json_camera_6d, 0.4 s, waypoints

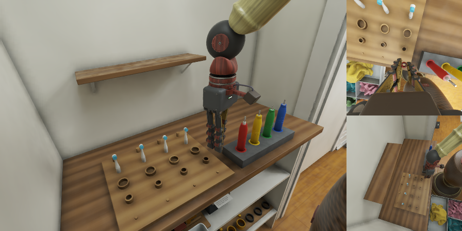R 132 79 501, 6 88 47, 73 -36 58, 15. Base. Camera 432, -7 -88 -47
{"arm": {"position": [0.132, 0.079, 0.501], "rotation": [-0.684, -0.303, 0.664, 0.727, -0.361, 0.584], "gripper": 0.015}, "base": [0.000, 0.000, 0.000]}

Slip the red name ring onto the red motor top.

{"arm": {"position": [0.191, 0.001, 0.500], "rotation": [-0.531, -0.361, 0.767, 0.844, -0.305, 0.441], "gripper": 0.000}, "base": [0.000, 0.000, 0.000]}
